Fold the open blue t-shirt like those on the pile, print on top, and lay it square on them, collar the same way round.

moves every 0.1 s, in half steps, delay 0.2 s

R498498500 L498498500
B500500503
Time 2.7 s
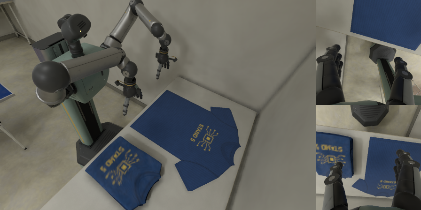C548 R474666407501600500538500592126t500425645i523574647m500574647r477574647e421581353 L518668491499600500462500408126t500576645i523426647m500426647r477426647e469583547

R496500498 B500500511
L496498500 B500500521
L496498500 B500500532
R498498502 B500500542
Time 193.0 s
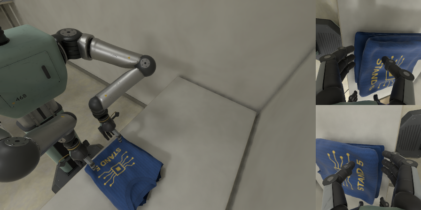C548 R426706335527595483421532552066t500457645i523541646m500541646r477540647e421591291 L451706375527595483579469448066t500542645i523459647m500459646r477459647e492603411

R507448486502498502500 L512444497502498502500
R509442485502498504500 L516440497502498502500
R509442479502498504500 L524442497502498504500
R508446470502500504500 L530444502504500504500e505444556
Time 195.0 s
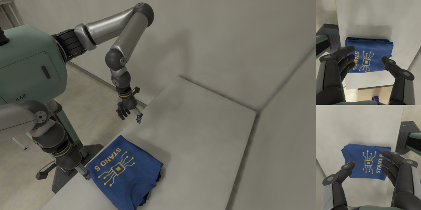C548 R437658310513599492416515552066t500457645i523541646m500541646r477540647e387555262 L477658375513599492584485448066t500542645i523459647m500459646r477459647e486562447

R498502500
R502506498 L500504494500500502500
R508512498 L503512486
R518524497502500502500 L509524477502500502500
R526534496504500504500 L514534469504500502500
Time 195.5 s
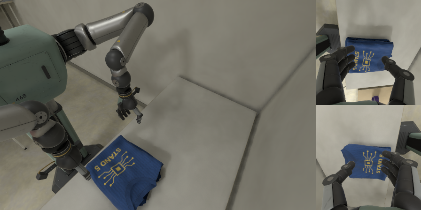C548 R437659310513599492416515552066t500457645i523541646m500541646r477540647e388556263 L478659374512599492584485448066t500542645i523459647m500459646r477459647e487563445

R530542496504500504500 L516542461504500504500
R534546496502500504500 L517546455502500504500
R534546496502500504500 L517546457502500504500
R534546496504500502500 L517546457502500504500
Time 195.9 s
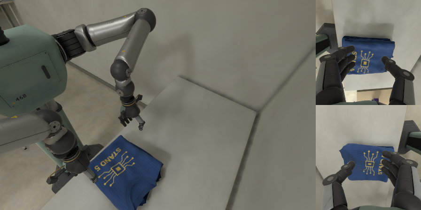C548 R444667309509599494416511553066t500457645i523541646m500541646r477540647e395563264 L482667367510599495584489447066t500542645i523459647m500459646r477459647e490567435

R534546496504500502500e531532516 L517546457502500504500
R534548496502500504500 L517546455502500504500
R536548496502500504500 L519546457502500504500
R536548496504500504500 L519546457502500504500e499526442
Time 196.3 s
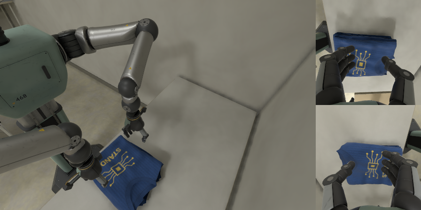C548 R452678308506600496416507553066t500457645i523541646m500541646r477540647e402570268 L486678357506600497585493447066t500542645i523459647m500459646r477459647e492573423

R534548496504500502500 L517548457502500504500
R532548494502500502500 L515548457502500504500
R524554495502500502500 L512556471502500502500
R516558499 L507560482502500502500
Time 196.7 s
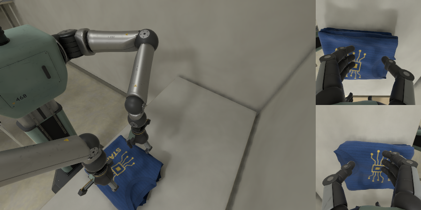C548 R460689307502600499415503553066t500457645i523541646m500541646r477540647e408579272 L490689348502600499585497447066t500542645i523459647m500459646r477459647e492580411

R510558499502500500500 L505560490
R508550498 L503552490
R504534498500500500500 L502536494
R500524500 L500522496500500500500
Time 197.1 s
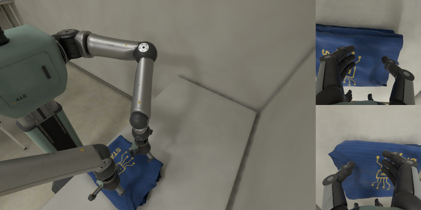C548 R464702307500600500415500553066t500457645i523541646m500541646r477540647e411588275 L493702344500600500585500447066t500542645i523459647m500459646r477459647e491588405

R500510500 L498510500
hold
hold
hold
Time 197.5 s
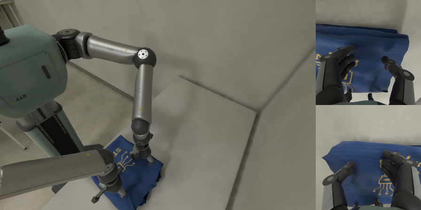C548 R465706307500600500415500553066t500457645i523541646m500541646r477540647e412590276 L493707343500600500585500447066t500542645i523459647m500459646r477459647e491591403

hold
hold
L500496500
hold
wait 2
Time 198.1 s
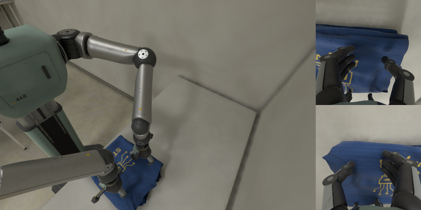C548 R465706307500600500415500553066t500457645i523541646m500541646r477540647e412590276 L493706343500600500585500447066t500542645i523459647m500459646r477459647e491591404

R498500500 L498500502
R498502500 L498504502
R498504502 L498506500500500502500
R498506500 L498508500502500502500
R498508500 L498510500502500502500
R496510500 L496512500502500502500
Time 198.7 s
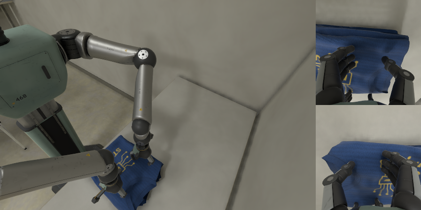C548 R465707307500600500415500553066t500457645i523541646m500541646r477540647e412591276 L493708343499600500585501447066t500542645i523459647m500459646r477459647e491592403

R496508502 L496512500502500502500
R498508502 L498510500502500502500
R498506500 L498506500
R498504500 L498504502
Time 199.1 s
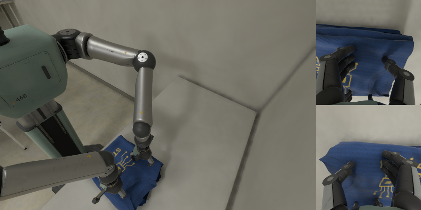C548 R465709307500600500416500553066t500457645i523541646m500541646r477540647e413593277 L493710343498600502585503447066t500542645i523459647m500459646r477459647e490594401

hold
hold
Rt500501500
Rm500499501
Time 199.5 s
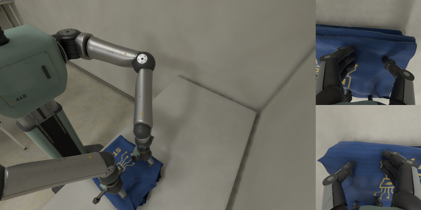C548 R465710307500600500415500553065t500458645i523541646m500541647r477540647e413593277 L493711343497600502585503447066t500542645i523459647m500459646r477459647e490594401

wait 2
R496502500 L498502500
R496504500 L498504500
R498508500r500501500 L498506500
R498506500 L498504500
R498504500
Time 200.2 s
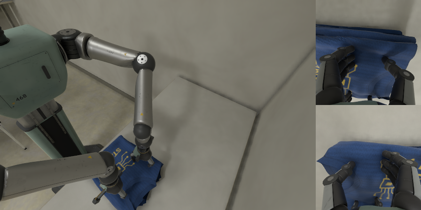C548 R465711307500600500416500554064t500458645i523541646m500540647r477540647e413594277 L493712343497600502585503447066t500542645i523459647m500459646r477459647e490595401

hold
Rt500499500m500500499
L498500502
hold
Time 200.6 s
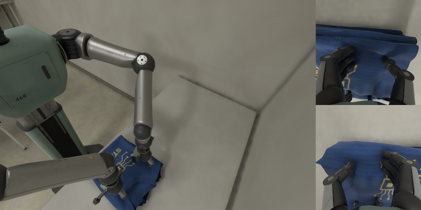C548 R465712307500600500415500553064t500459645i523541646m500540646r477540647e413594277 L493713343497600502585504447066t500542645i523459647m500459646r477459647e490595401

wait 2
L498500502
Rt500498500
Li500501500
Lm500501500
hold
Rm500500501
L498502500t500499500m500500501
R496504500 L498504500
R496506500 L498504500r500501500
Rm500501500e508498508
hold
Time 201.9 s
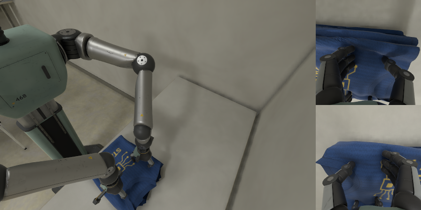C548 R465712307500600500415500553064t500458645i523541646m500540647r477540647e413594277 L493713343497600502585504447065t500542645i523460647m500460647r477459647e490596401

R498502502r500501500
Lt500499501
hold
hold
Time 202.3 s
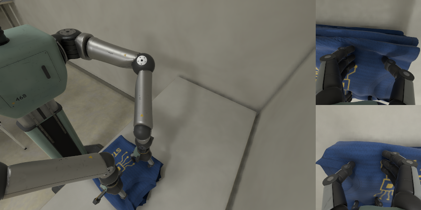C548 R465712307500600500416500554065t500458645i523541646m500540647r477540646e413593278 L493714343497600502585504447065t500542646i523460647m500460647r477459647e490596401

L498504502
L498506502m500500499
L498506502i500500499
Lt500499499
hold
Rr500502500
Li500500501
Lm500500501
Rm500502499
R498502500500498500500
R500502502 L498504502500498500500
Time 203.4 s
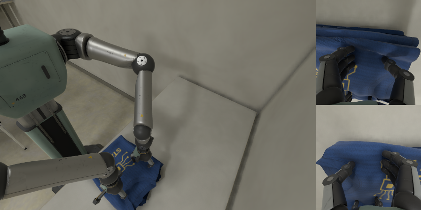C548 R465712307500600500416500554065t500458645i523541646m500540647r477541646e413593278 L493714343497600502585503447065t500542645i523459646m500459646r477459647e490596401

R502502502 L500502504
R502502502500498500500 L500500506500498500500
R504500504500496500500m500501501r500501501 L502500508500496500500
R508500504500496500500 L502500508500496500500
